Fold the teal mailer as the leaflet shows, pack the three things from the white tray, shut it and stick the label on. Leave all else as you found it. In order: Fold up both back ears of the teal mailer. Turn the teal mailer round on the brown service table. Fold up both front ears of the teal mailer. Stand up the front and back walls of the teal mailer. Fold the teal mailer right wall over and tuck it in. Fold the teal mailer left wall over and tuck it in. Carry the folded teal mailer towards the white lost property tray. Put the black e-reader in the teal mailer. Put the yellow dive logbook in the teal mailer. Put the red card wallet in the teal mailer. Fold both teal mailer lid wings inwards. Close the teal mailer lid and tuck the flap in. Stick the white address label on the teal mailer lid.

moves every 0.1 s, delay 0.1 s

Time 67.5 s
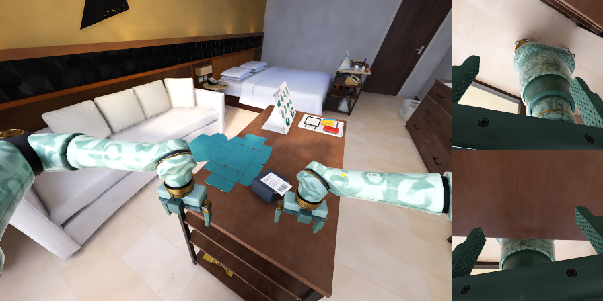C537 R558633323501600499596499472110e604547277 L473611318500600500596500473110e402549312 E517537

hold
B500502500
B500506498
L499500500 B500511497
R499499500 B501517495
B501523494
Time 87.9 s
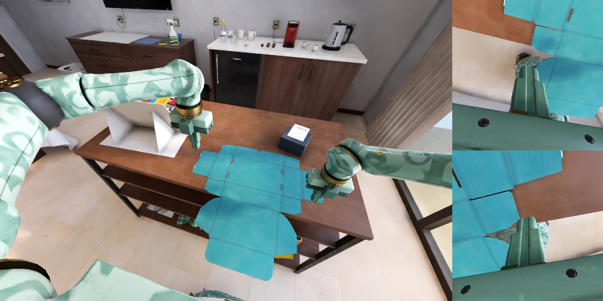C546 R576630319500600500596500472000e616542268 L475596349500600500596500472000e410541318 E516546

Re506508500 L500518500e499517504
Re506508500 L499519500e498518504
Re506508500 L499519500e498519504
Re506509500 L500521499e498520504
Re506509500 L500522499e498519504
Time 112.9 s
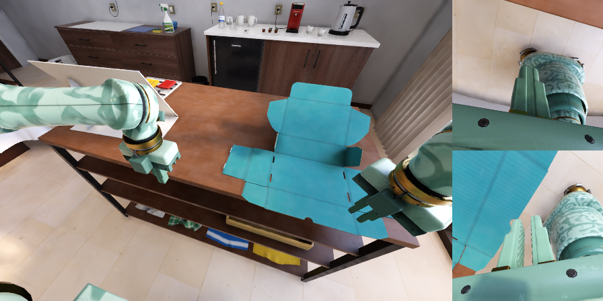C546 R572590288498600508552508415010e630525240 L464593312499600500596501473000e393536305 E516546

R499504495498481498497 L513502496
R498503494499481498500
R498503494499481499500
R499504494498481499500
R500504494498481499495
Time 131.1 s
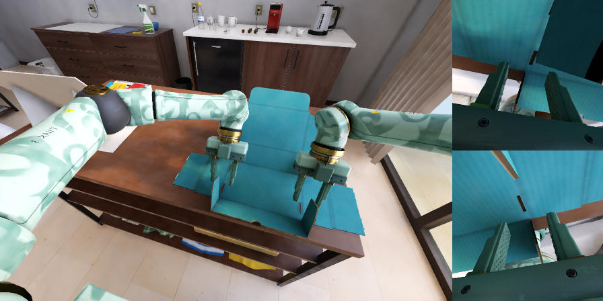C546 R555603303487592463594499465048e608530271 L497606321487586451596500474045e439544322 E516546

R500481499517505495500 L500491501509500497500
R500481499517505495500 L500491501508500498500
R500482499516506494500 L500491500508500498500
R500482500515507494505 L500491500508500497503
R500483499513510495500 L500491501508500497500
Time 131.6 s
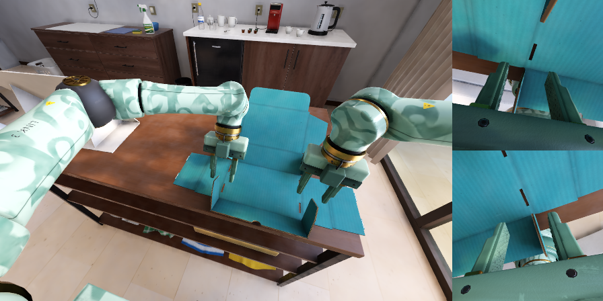C546 R554593303495600494590501455048e614522263 L497601322491593465596500474045e433540321 E516546

R500485498512513496506 L500491501508500498500
R500488498509515497500 L500491501509500498500
R500491498507516499505 L500491501509500498500
R500493498505517500500 L500491501508501497500
R501494498503518501506 L501491501508500497500
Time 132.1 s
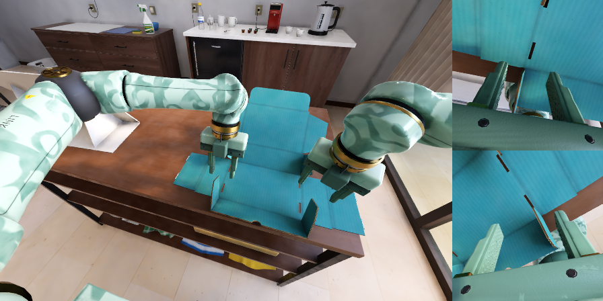C546 R555586302502599513575507434064e616518260 L497597323495598481596500473048e429536321 E516546

R500495498503518501500 L500491501508500498500
R500496498502518501506 L500491500508500498500
R500497498501518502500 L500491501509500497500
R500497497501518503506 L500491502509500497500
R500498497501518503500 L501490502508500498500
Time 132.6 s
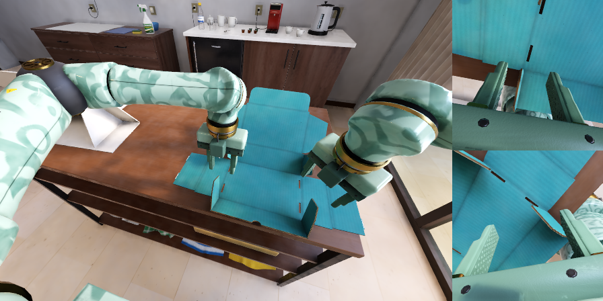C546 R555584302504599516548512413082e616518259 L498592324500600497596500473048e426533320 E516546

R500498497501517502506 L501490503508500498503
R501498498501517502500 L501491505508500498500
R500498498500518503506 L502492507508500498503
R500499498500518503500 L504494512508500498500
R500499498500518503505 L506496518507500498503
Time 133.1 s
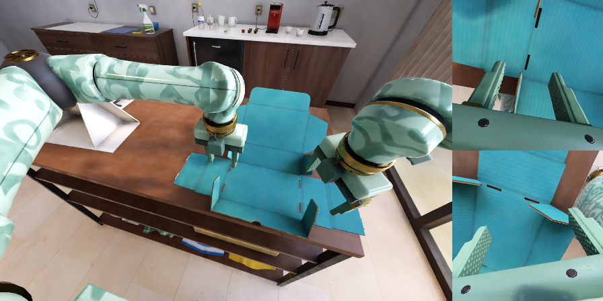C546 R555583300505599515516514402094e617520260 L498587327503599512596500473054e425530319 E516546

R500498498501518503500 L506499522505500498500
R501498498501518503506 L507503523503500499503
R501499497500518503500 L507505523
R500499498500517503500 L507504523
R500499498500511502500 L504503515
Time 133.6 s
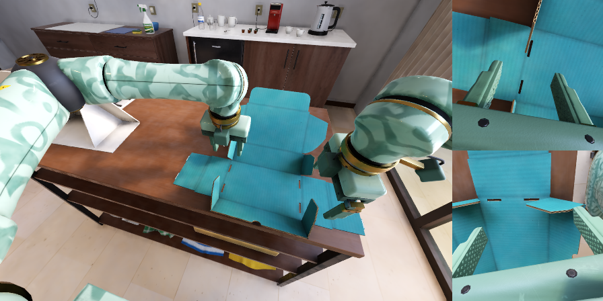C546 R555583299504599515482515403105e617521259 L502588339505598518596500473060e428533320 E516546

R500499499500504501500 L502501505
hold
hold
R499502499501500500500 L501513507500501500500
R498505499 L503526514499501500500
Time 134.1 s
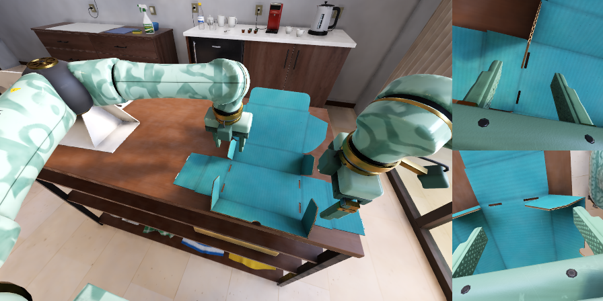C546 R555583299504599515475515404105e618522259 L503589342505598518596500473060e430535321 E516546

R498506499501501499500 L503530512e505525501
R498505498 L502525506
R499503498501500500500 L501514502
hold
hold
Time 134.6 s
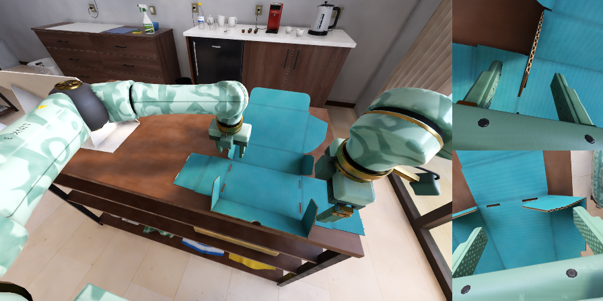C546 R555586299505599516474517405105e618523260 L504602347504598517596500473060e432543321 E516546

L500500499500500500460
L499500499500500500460
L500500499500500500460
L500499500500500500472
hold
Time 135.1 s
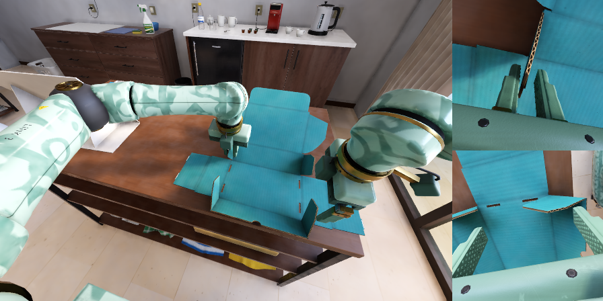C546 R555586299505599516474517405105e618523260 L504602347505598517596500473005e431543321 E516546

hold
L500499499501500499500
L499499498504500498500
L499499496508500497500
L499498495510500497500
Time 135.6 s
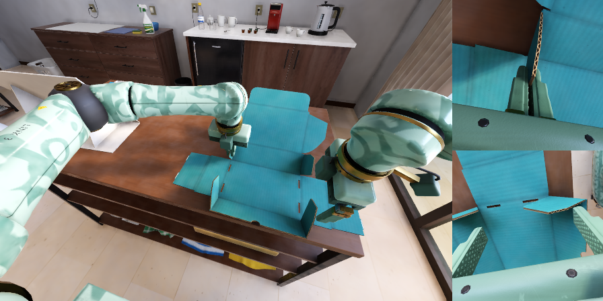C546 R555586299505599516474517405105e618523260 L504602346506598521596500472002e429544320 E516546

L498499494509500497500
L497503491506500498500
L496508487
L496510485
L495511484
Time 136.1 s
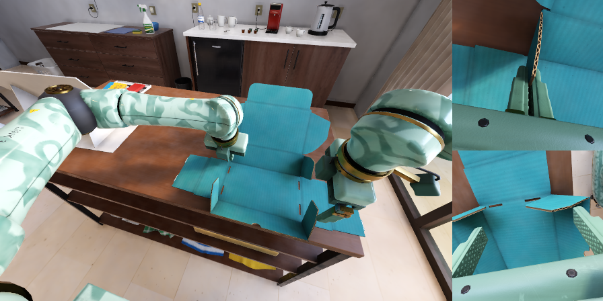C546 R555586299505599516474517405105e618523260 L503603342510594533596499473002e425545320 E516546

L495515485
L495518486
L495519487
L496519489
L497515493
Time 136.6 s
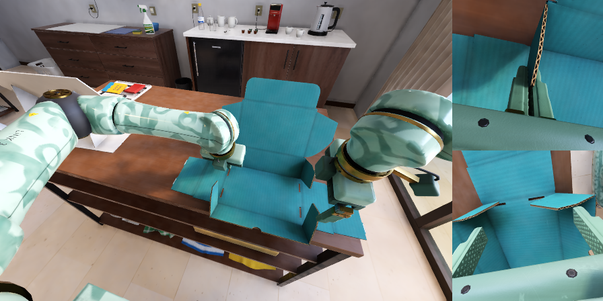C546 R555586299505599516474517405105e618523260 L501607336511593534596499472003e424547320 E516546

hold
L498509498
hold
hold
hold
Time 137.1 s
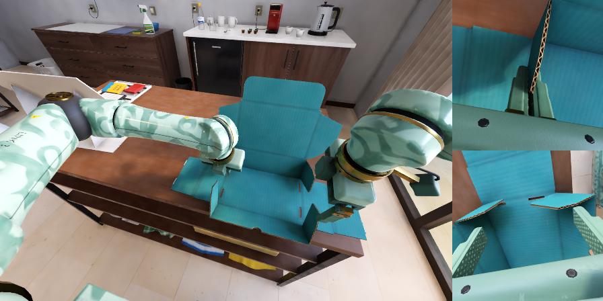C546 R555586299505599516474517405105e618523260 L501608335510594533596499472003e424548319 E516546

R500508493500499500500
R501516487500498500500
R501520492
R501519501499500500500
R502511508497500500500
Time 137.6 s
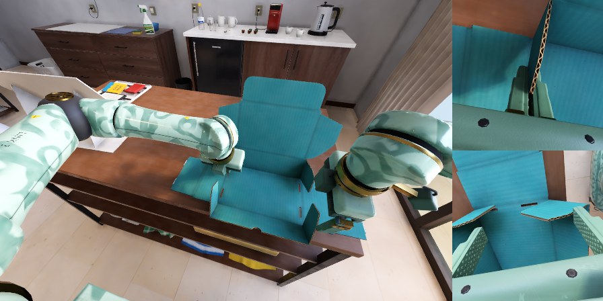C546 R555592296504599516476517404105e619528260 L500608335510594533596500472002e424548319 E516546

R503502512497500501500
R504501515499500501500
R505502517500500500505
R506504521499500500500
R506505524497500501500
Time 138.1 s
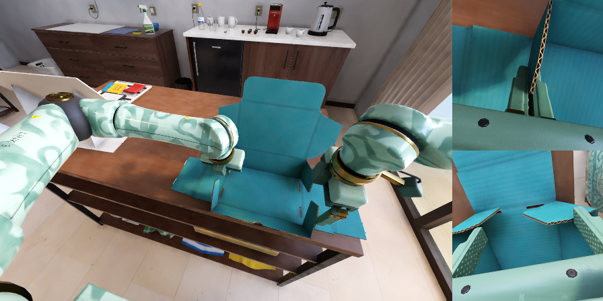C546 R557593302503599510476510403110e618528262 L501608335510594533596499472002e424548320 E516546

R505507519498500500500
R503507511499500500500
R502507506499500500500
R501507505499500500500
R501507503499501500500
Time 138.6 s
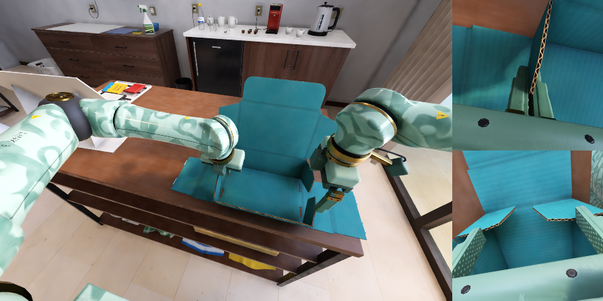C546 R558594308501600503476503403110e615529264 L501608335510594533596500472002e424548320 E516546

R501507502499500500500
hold
hold
hold
R500506502
R500507502 L499506500498500501523
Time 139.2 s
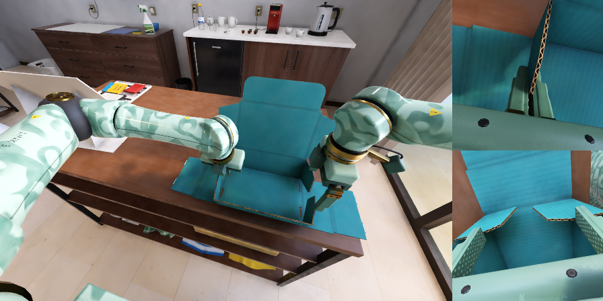C546 R559594309500600500476500403110e615529265 L501608335510594533596500472002e424548320 E516546

L499505500
R501508501 L500501501498500501530
L501497500
R500508499499500500489 L501497500
R500509499
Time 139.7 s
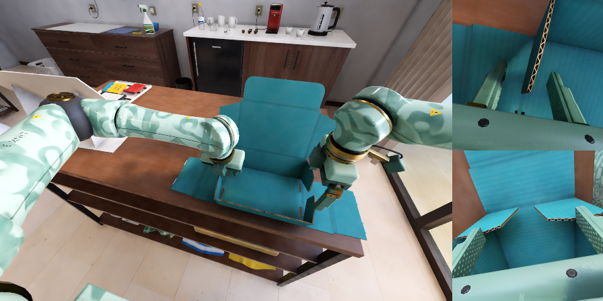C546 R559595309500600501476501403100e615529264 L500609335509595531596500472050e424548320 E516546

R500508499499500500488
R500509499
R500509499499500500489
R500510499
R501509500499500500491
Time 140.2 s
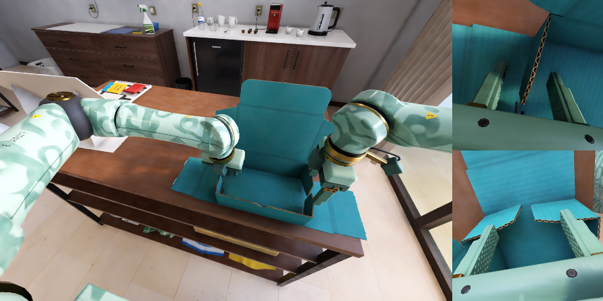C546 R559596309500600501476501403076e615530265 L500609335509595531596500472050e424548320 E516546

R501511500 L500500501
R501510500499500500493 L500500500501499500500
R501511499499500500500 L500502496503499499500
R500509500499500500497 L499504491505499498500
R500510500 L499506489506499498500
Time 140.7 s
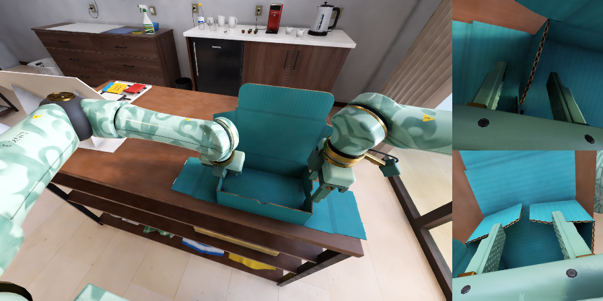C546 R559597309500600501476501403054e615530265 L500610333510593535596500473050e424548319 E516546

L499505489506499498500
R501509500 L500503494504499499500
hold
L500501500
hold
L500501501500500500460
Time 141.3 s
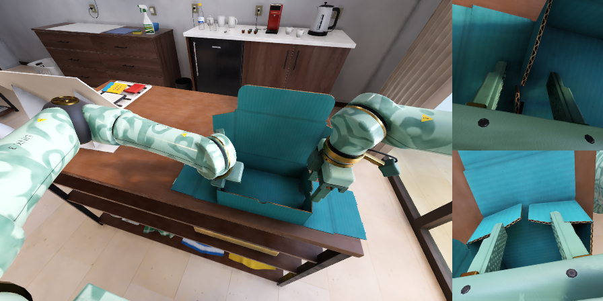C546 R559597309500600500476500403054e615531265 L500611330511591541597500474050e424550319 E516546

L500500501500500500460
L500500501500500500465
hold
hold
hold
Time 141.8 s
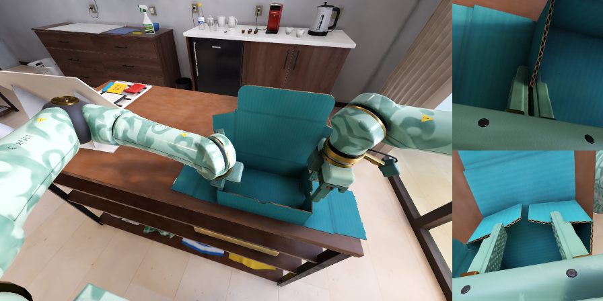C546 R559597309500600500476500403054e615531265 L500611330511591541597500474003e424550319 E516546

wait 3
L501501501
L502502502
hold
hold
R504495499501495500497
R508483497502490501492
R511481496504486502500
R512488495504484502495
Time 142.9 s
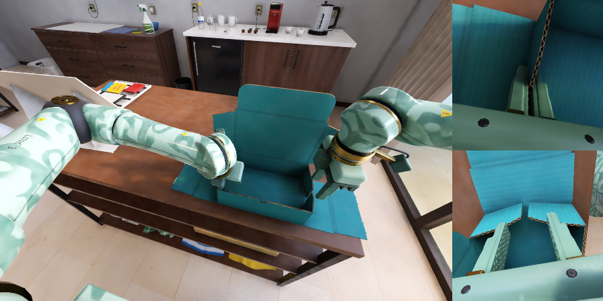C546 R561592308498600503488503401046e618528260 L500611330511591541597500474003e424550319 E516546

R514495495504483502500
R514497495504482502495
R514498495504482502500
R513498495504482502495
R514498495504482502500
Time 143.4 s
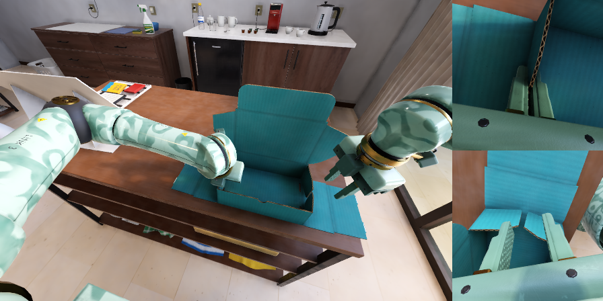C546 R569590305491599509521511403031e625528250 L500611330511591541597500474003e424550319 E516546

R514498494503482502495
R514498494503483503500
R513498495504483503495
R513498494504482502500
R513497494504482502495
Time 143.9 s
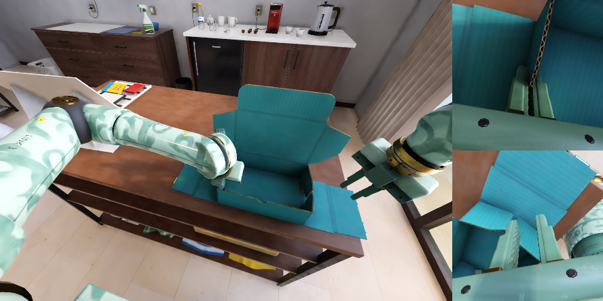C546 R576589302483598512551519416021e631530239 L500611330511591541597500474003e424550319 E516546

R514497494504482502500
R514498494504482503494
R515499494504483503500
R516500494504483504497
R518502493504483505500
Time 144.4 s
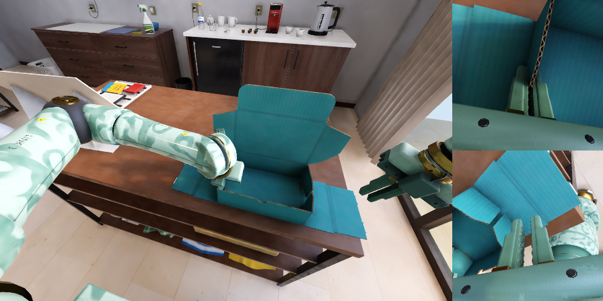C546 R584588299473595512574529439004e634532229 L500611330511591541597500474003e424550319 E516546

R520505493504485507495
R523510494503490511500
R525515494502495515500
R523518496500502515500 L500502500499500497500
R519519499498508515500 L500502500498500494500
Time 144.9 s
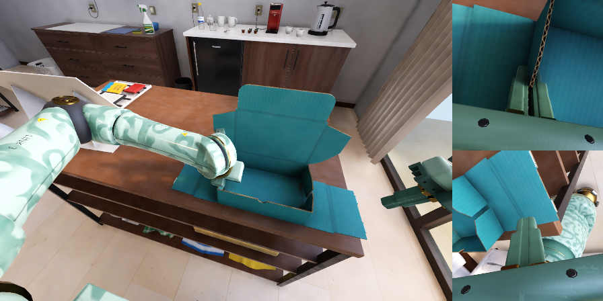C546 R596595296451586512573548452000e636538219 L500611330512590541597499474003e423550319 E516546

R515520501497510515500 L499502500497500492500
R513522501497511514500 L499502500497500492500
R504528502497511513500 L499502499497500493500
R492533504497509512500e499510508 L499502499498500493500
R478522506498505507500
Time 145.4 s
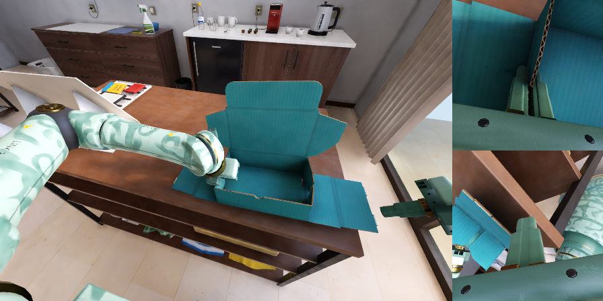C546 R599608297433572518548561437000e636544219 L500611330524590538596485475003e415553316 E516546

R469507507
R464499508 L500502499500500501500
R464498509500500500510 L500502499500500503500
R471495507500500500509 L500502499501500505500
R479492503501500500525 L501502499502500507500
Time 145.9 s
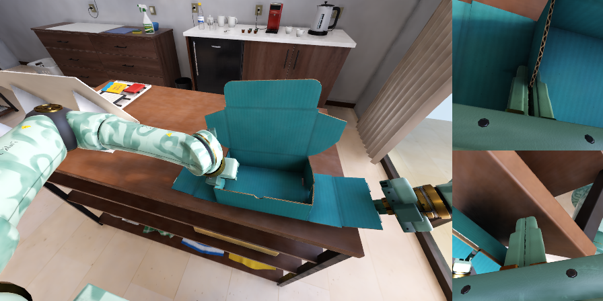C546 R582610301432571518546561436008e635545225 L500610330521590538596489475003e417552317 E516546

R484490500 L501502499502500509500
R486491499500500500528 L501503499502500509500
R485491499 L500504500501500506500
R482491500500500500519
R479489500
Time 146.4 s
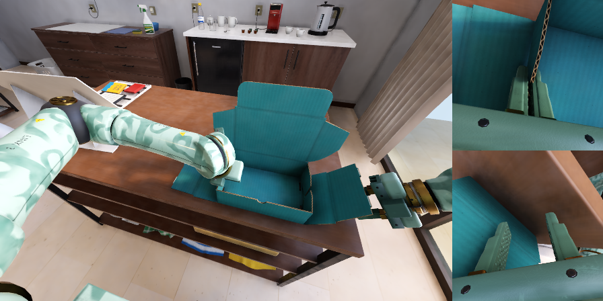C546 R574605301432571519546561436062e635544226 L500610330511590542597500474003e423550319 E516546

R475486502e499492508
R473485504
R474485506501499500496
R477486509504498498500
R480488512508497495494
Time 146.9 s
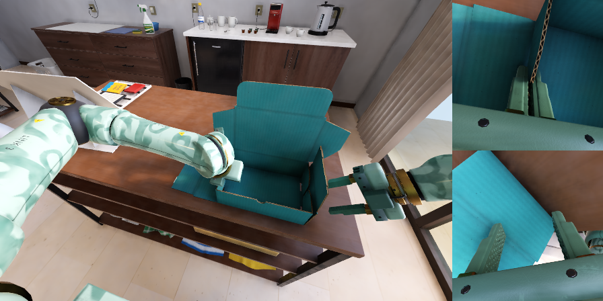C546 R561598304433572520547562437057e634540232 L500610330513590541596498474003e423550319 E516546

R483491513510496491500
R484495513512495489496
R486498513512494488500 L500504500
R488500512512494488500
R490502511511494487500
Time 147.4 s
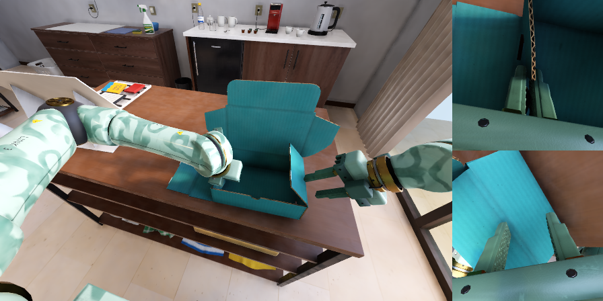C546 R555595310446578531564562455045e631535240 L500610330513591540596498473006e422550319 E516546

R494505510510494486500e492487517
R496506509510494486500
R498507508510495485500
R500508508509496485500
R501509508509496485500
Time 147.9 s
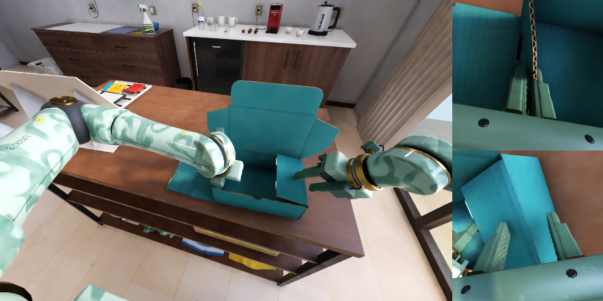C546 R553597315464584541583549473047e627530248 L500610330511591541597499474006e424550319 E516546

R502509508508496484500
R503510507508497483497
R503509506507498483500
R504509505506500483497
R505511504504502482500
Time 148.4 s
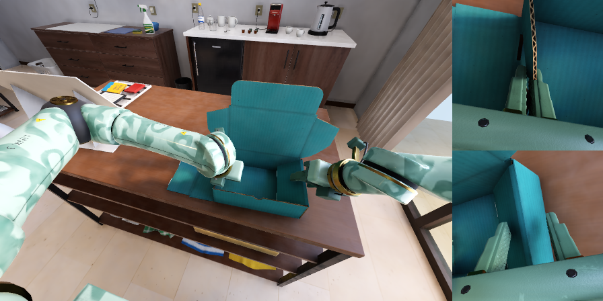C546 R554601318486584552595527483043e621527257 L500610330511591541597500475005e424550319 E516546

R506514503502504482489
R509518500499507483500
R511520497497508486500
R510515496497506491467
hold
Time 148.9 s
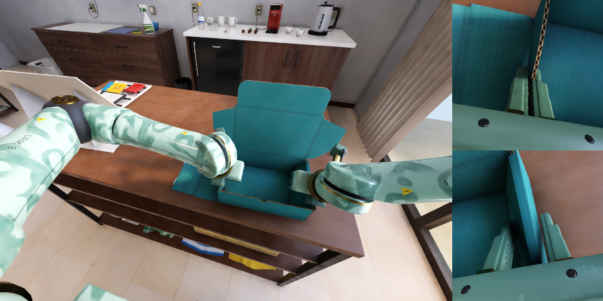C546 R557608318511584553597503475025e610525268 L500610330510591541597500475003e424549319 E516546

hold
hold
hold
R503505500498501497500
hold
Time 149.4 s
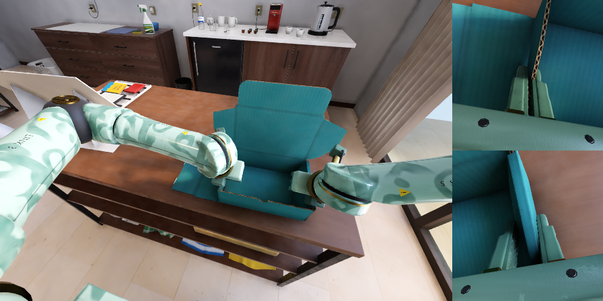C546 R557608318511584553597503475023e610525268 L500610330510591541597501475003e425549319 E516546

R505504499
R506503499
hold
hold
hold
hold
